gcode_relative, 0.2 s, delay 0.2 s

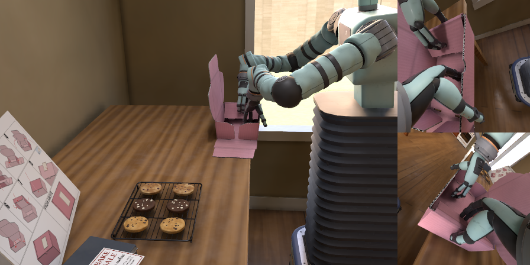R 450 -102 856, 1 1 -100, 26 96 2, 40, tips 12 12 105, 17 63 105, 4 66 105. L 399 41 834, -25 31 -92, -59 70 40, 81, tips 13 10 103, 18 -89 104, 3 -90 104. Base. Camera 423 1488 1378, 13 -92 -37, -99 -12 -3

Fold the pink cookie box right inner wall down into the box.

T1 G91 G1 X1.6 Y-3.0 Z-13.4 A-0.4 B0.1 C4.6 S27.7
T1 M100 (thumb) 0.4 3.4 -0.5
T1 M100 (index) 0.0 -2.0 0.0
T1 M100 (middle) 0.5 -1.5 0.1
T2 G91 G1 X0.0 Y0.0 Z0.0 A0.0 B0.0 C0.0 S80.2
